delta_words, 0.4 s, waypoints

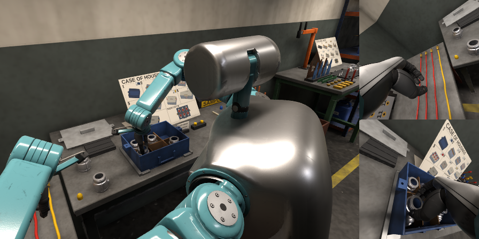R -153 530 752, 3 100 0, -7 0 100, 35, tips 14 21 124, 22 71 126, 4 70 125. L -333 430 361, 0 100 0, 90 0 -44, 15, tips 15 -31 124, 21 -62 125, 4 -62 125. Base. Camera 1463, 0 47 88, 100 0 0

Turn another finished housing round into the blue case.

R down 14 tipaway 0 close 15t503524494i499484496m500494498 L right 1 up 1 tipaway 0 close 1t500500500i500501500m500501500 B500500500
